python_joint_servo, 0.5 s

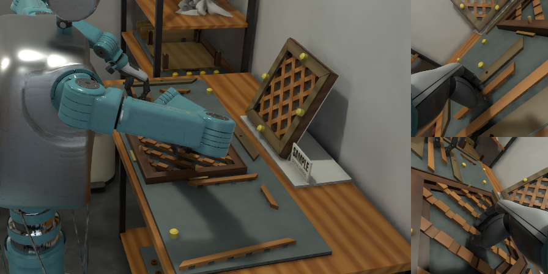R joints 89 23 -101 116 38 -62 68, 443 27 42, -1 2 -100, 77 63 0, 25, tips 15 27 124, 21 67 125, 4 67 125. L joints 94 94 -111 125 44 -37 48, 425 395 35, 0 0 -100, -99 10 0, 11, tips 15 -33 124, 21 -59 125, 4 -59 125. Torso joints 220. Base. Camera -177 -1454 965, 38 79 -48, 92 -39 8
right.servo_j([1.556, 0.394, -1.763, 2.024, 0.668, -1.085, 1.192])
right.gripper.move(0.025)
right.move_thumb(0.015, 0.027, 0.124)
right.move_index(0.021, 0.067, 0.125)
right.move_middle(0.004, 0.067, 0.125)
left.servo_j([1.646, 1.637, -1.930, 2.189, 0.772, -0.653, 0.833])
left.gripper.move(0.011)
left.move_thumb(0.015, -0.033, 0.124)
left.move_index(0.021, -0.059, 0.125)
left.move_middle(0.004, -0.059, 0.125)
torso.move(0.220)
base.move(0.000, 0.000, 0.000)

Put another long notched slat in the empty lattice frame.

right.servo_j([1.626, 0.532, -1.708, 2.171, 0.698, -1.315, 1.399])
right.move_index(0.022, 0.068, 0.125)
right.move_middle(0.004, 0.066, 0.125)
left.servo_j([1.695, 1.601, -1.814, 2.335, 0.919, -0.799, 0.723])
left.gripper.move(0.000)
left.move_thumb(0.016, -0.047, 0.120)
left.move_index(0.020, -0.050, 0.123)
left.move_middle(0.004, -0.054, 0.123)
